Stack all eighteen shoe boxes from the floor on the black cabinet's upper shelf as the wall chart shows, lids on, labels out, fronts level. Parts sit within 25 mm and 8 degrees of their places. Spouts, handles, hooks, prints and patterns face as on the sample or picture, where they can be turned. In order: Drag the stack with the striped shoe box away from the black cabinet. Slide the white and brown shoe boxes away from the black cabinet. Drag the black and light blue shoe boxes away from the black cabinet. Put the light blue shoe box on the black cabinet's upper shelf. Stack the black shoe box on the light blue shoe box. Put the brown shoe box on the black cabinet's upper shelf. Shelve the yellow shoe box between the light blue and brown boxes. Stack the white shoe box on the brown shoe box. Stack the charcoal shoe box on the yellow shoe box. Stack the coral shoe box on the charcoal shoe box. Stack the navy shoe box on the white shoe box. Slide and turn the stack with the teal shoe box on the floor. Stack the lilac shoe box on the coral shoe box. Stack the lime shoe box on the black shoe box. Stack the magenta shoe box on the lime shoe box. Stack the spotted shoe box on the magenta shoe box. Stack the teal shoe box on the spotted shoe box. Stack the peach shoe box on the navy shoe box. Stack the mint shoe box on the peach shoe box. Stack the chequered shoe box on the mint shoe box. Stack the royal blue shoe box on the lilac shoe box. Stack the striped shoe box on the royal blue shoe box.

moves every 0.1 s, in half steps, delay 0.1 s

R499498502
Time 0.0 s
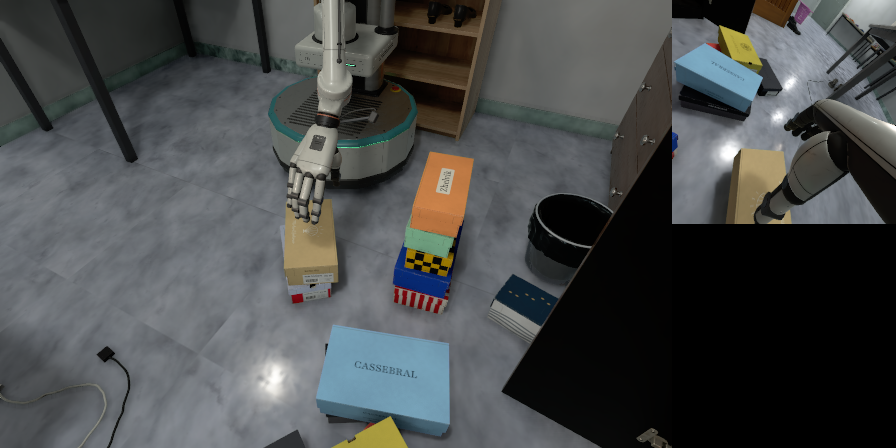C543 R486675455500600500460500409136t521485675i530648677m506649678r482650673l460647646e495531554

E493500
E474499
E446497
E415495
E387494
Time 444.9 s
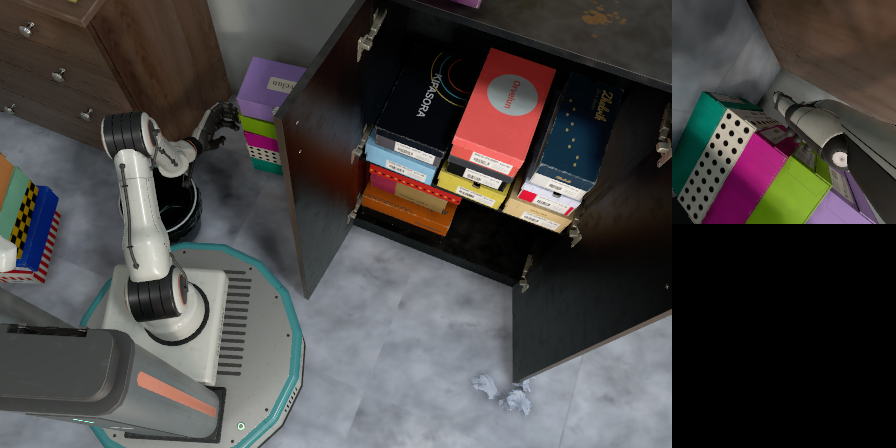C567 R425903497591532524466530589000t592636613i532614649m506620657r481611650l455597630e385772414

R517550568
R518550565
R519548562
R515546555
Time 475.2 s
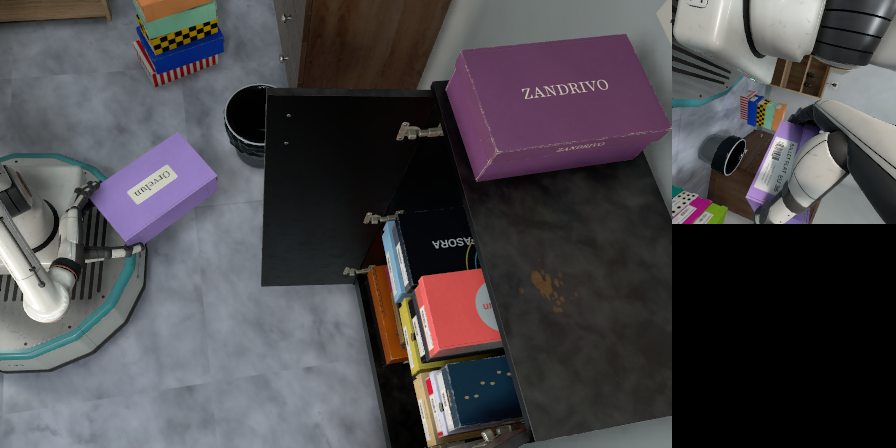C565 R407859402570544556438500578136t522483673i531654673m506653675r482660666l461648645e346758407

B481496475
B495498489
Rt494525502i497468507r503488504 B509500491
B520501479
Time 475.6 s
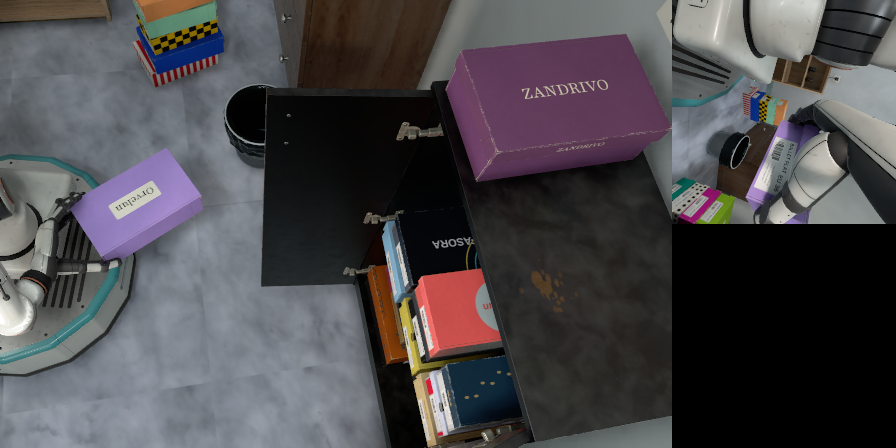C565 R400859395574544551443500582136t522483673i531654673m506653675r482660666l461648645e336758403

B530500465
B539500454
B548499444
B555499435
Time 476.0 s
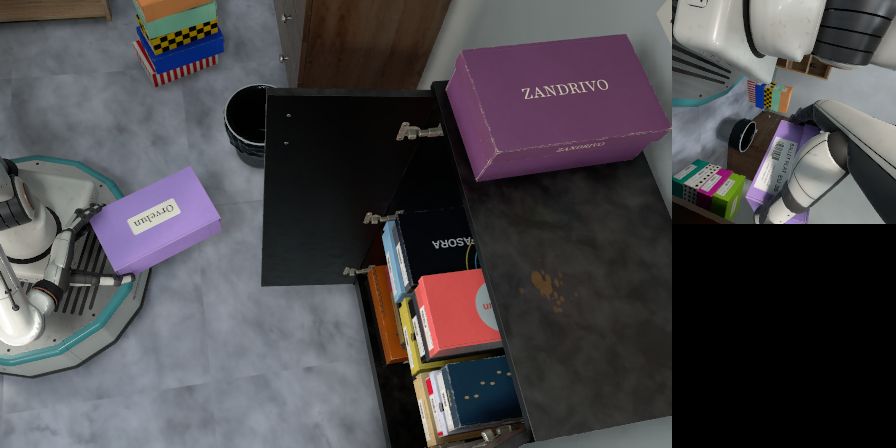C565 R412859385579544542453500588136t522483673i530654673m506653675r482659666l461648645e348758401

B560498430
B564498425
B564498425
B562498426
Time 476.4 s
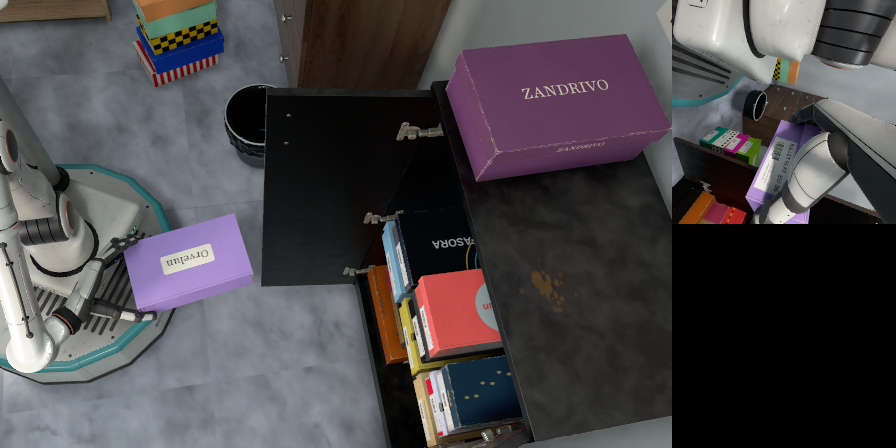C565 R431860363586544524473500596136t522483673i530654673m506653675r483659666l461648645e371758393

B559498430
B554498436
B549499442
B540500453
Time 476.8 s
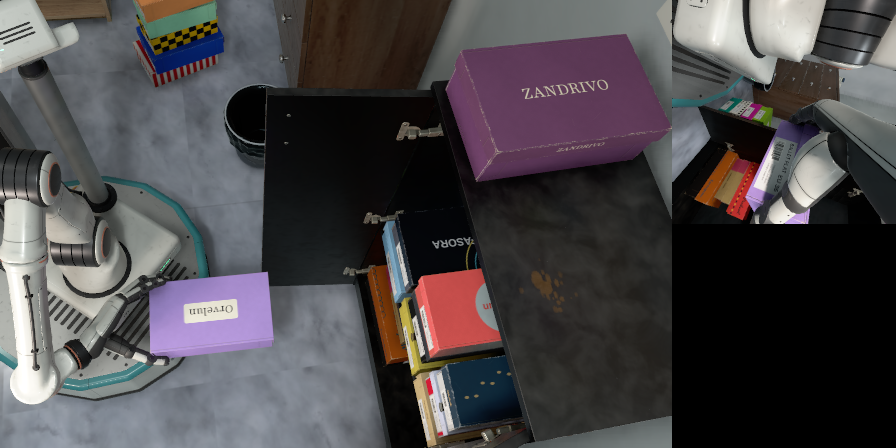C565 R445860339590544506493500600136t522483673i530654673m506653675r483659666l461648645e392758380

B530500465
B519500477
hold
hold
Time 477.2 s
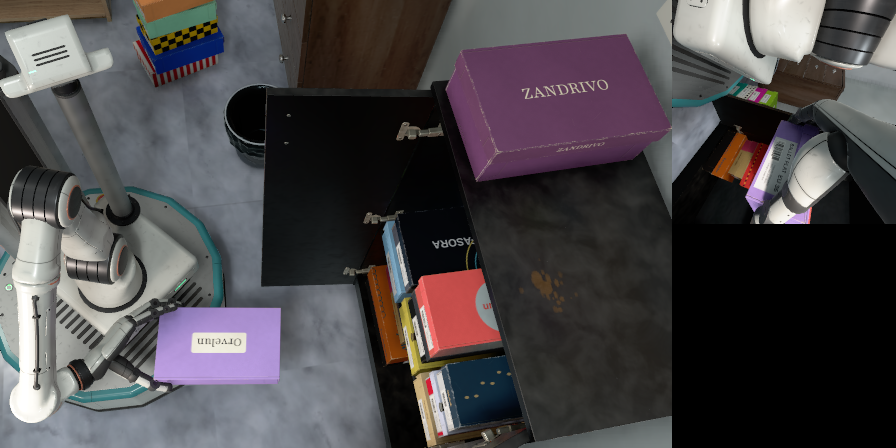C565 R449860327590544498503499600136t522483673i530654673m506653675r483659666l461648645e403758371

hold
Ri498467507m500490501l502500500
hold
hold
R510486494
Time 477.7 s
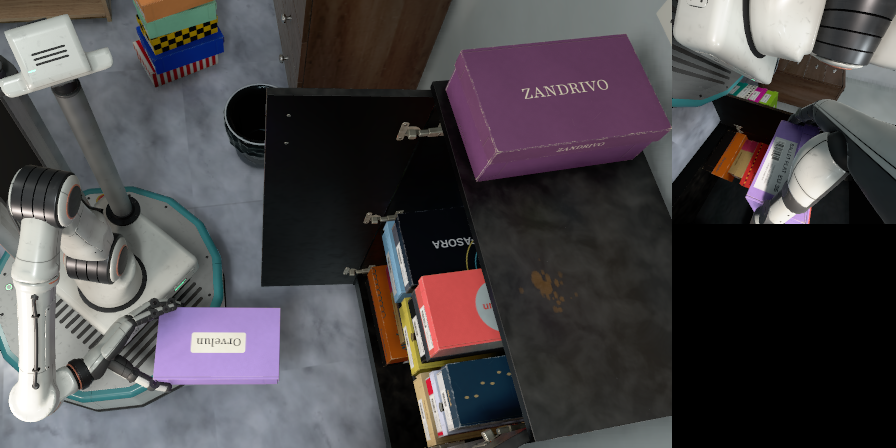C565 R449860327590544498503500600136t522483673i531654673m506653675r483659666l461648645e403758371

R522470489500498500500
R536454483500496500500
R547442479499494497500
R557430478499494497500
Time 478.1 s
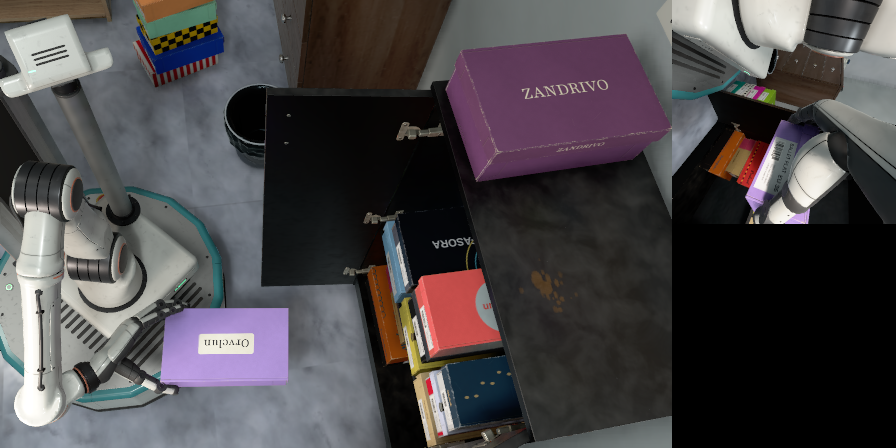C565 R455852324589545500501500600136t522483673i531654673m506653675r483659666l461648645e403758374

R563422479499494497500
R568422482500494496500
R571422485500492496500
R574422489500492496500
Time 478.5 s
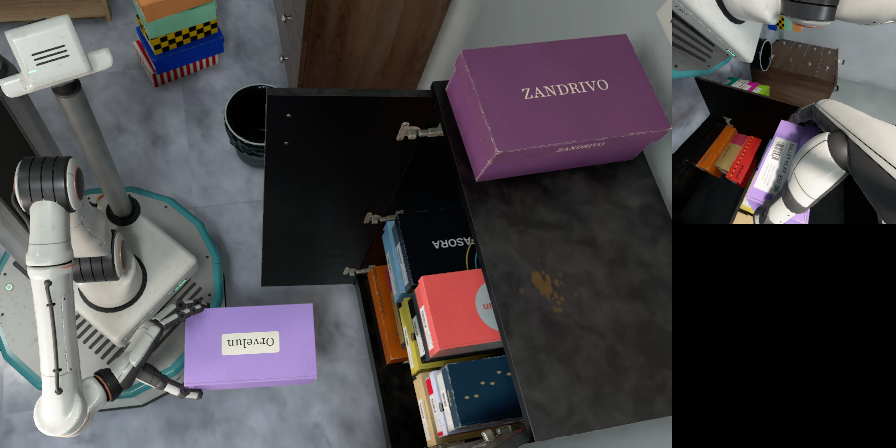C565 R469836320589546504496500600136t522483673i531654673m506653675r483659666l461648645e403758377

R573424493500494496500
R573426498501494494500
R574426501501494494500t495526502i497466507m499491501l501501500
R577424504500494496500
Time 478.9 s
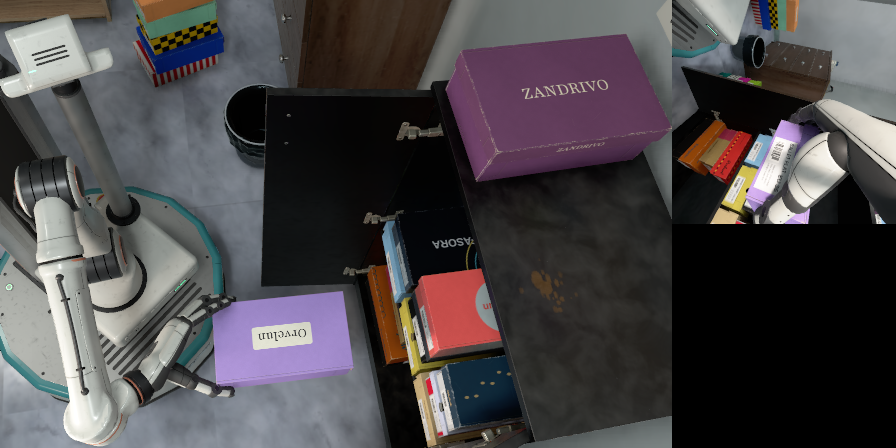C565 R485819320589545509490500600136t522483673i531654673m506653675r483659666l461648645e404758376

R577426509500496496500
R577428513500496496500i497468507
R575430517500494496500
R569434518500494496500
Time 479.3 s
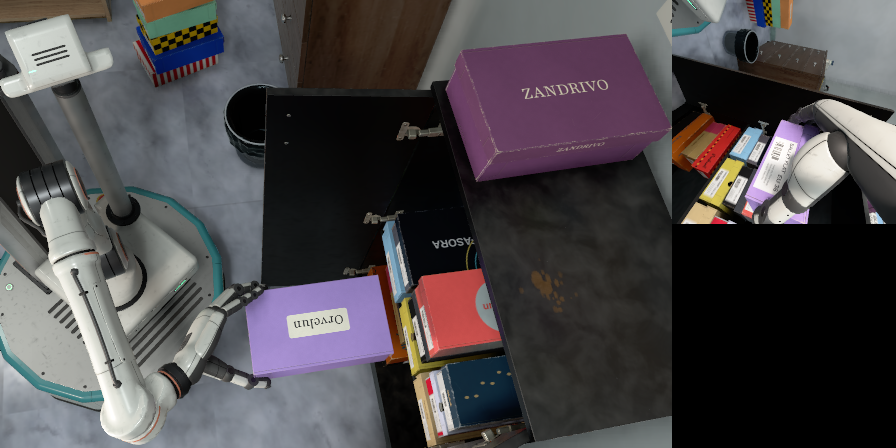C565 R502804322588546513486500599136t524483673i531654673m506653675r483659666l461648645e405758373

R562440519501496494500
R546454515501498494500
R532468512500498496500
R517482507
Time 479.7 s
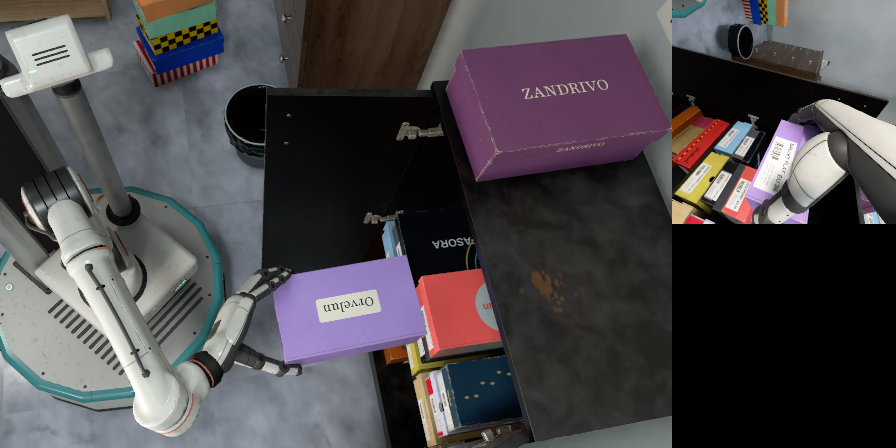C565 R514792326588545515482501598136t524483674i530654673m506653675r483659666l461648645e408758370

hold
hold
R498500499t492526502
R498500499501500498500
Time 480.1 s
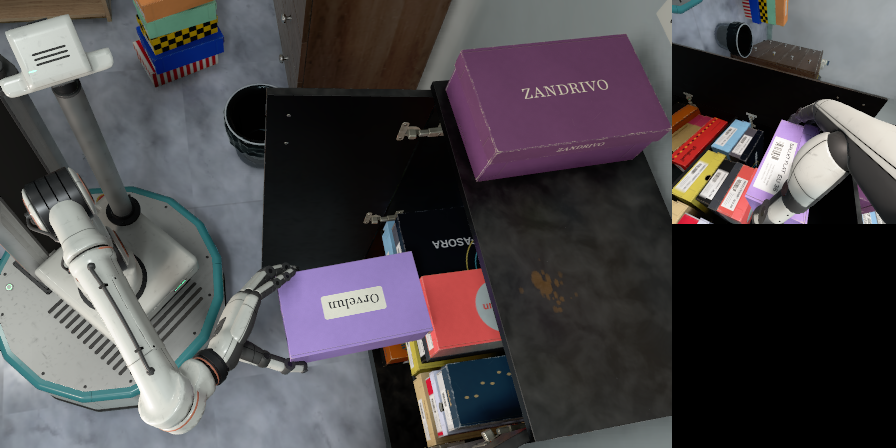C565 R515791327588544516482501598136t524483674i530654673m506653675r483659666l461648645e409758369

hold
R503498499
R511496501500502500500
R521496504
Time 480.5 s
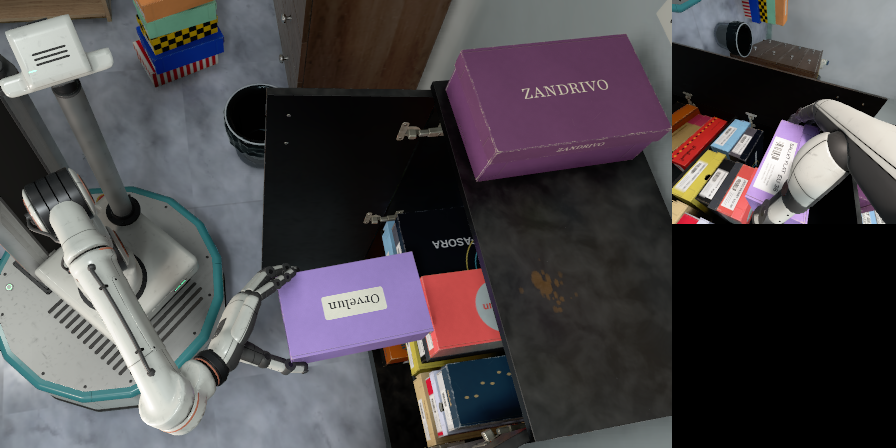C565 R516791326588544516482500598136t524483674i530654673m506653675r483659666l461648645e409758369

R529496504500504500500t492526502i498467507m500491501r502489504
R538498504499504502500
R550498508
R558502510500502500500
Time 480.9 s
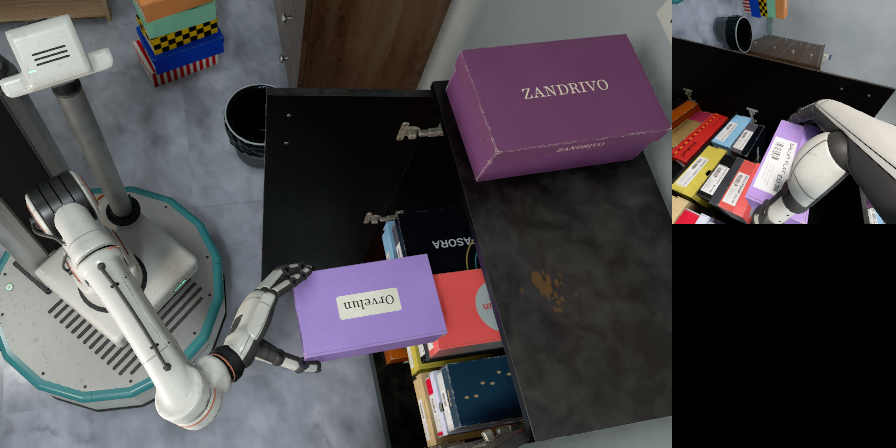C565 R524791327588546513485501599136t523483673i531654673m506653675r483659666l461648645e410758368

R562502512
R563502513
R564504511
R564504511
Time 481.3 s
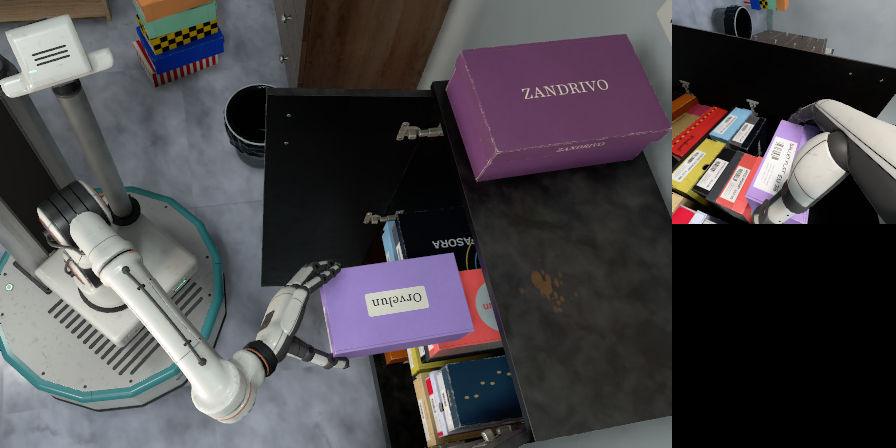C565 R538792330588546513485500599136t523483673i531654673m506653675r483659666l461648645e416760364

R564504511
R565504514
R565504514
R566502512
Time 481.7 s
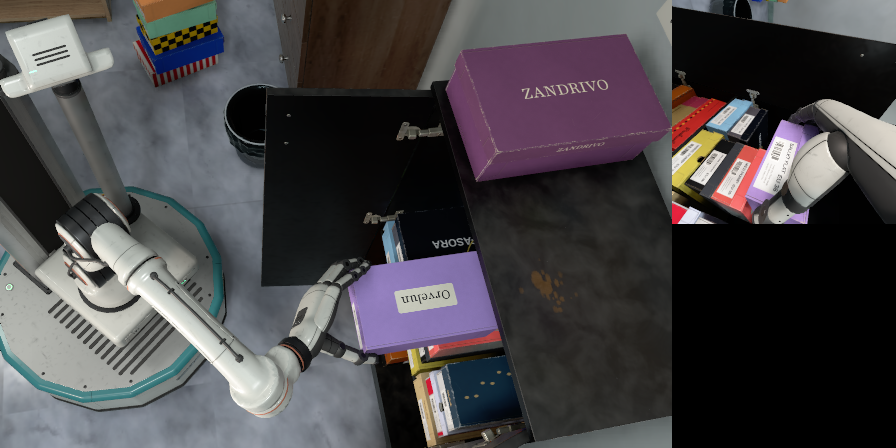C565 R552794333588546513485500599136t523483673i531654673m506653675r483659666l461648645e424762359

R564502511
R563504513
R563504513
R564504511
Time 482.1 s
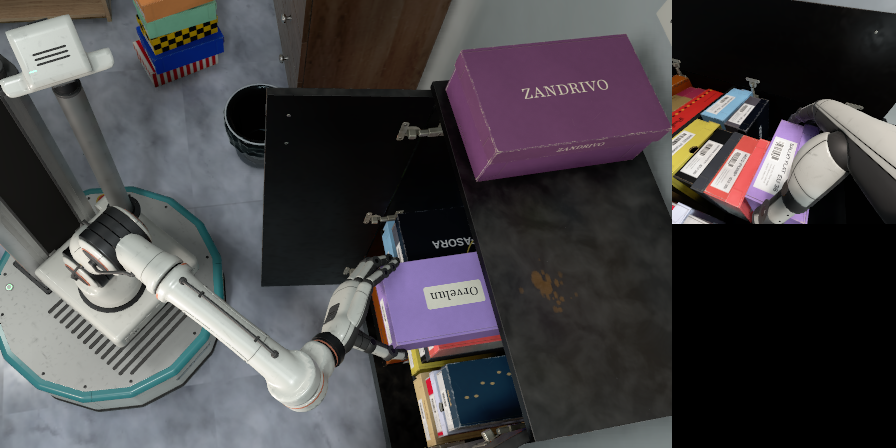C565 R567795335588547513485500599136t523483673i531654673m506653675r483659666l461648645e433766355

R562502512
R557500512
R553500510
R547502509t491526502r503489504l502501499
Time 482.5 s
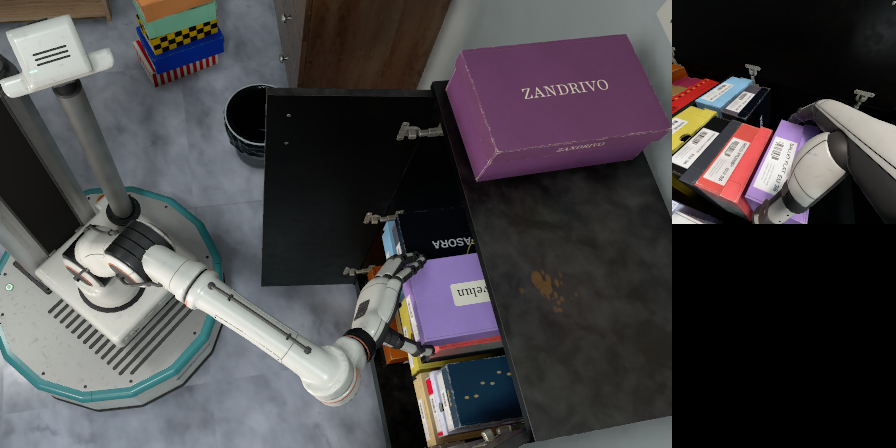C565 R581796338588547513485500599136t523483673i531654673m506653675r483659666l461648645e443771352

R544502507
R537502506
R531502505
R521502504
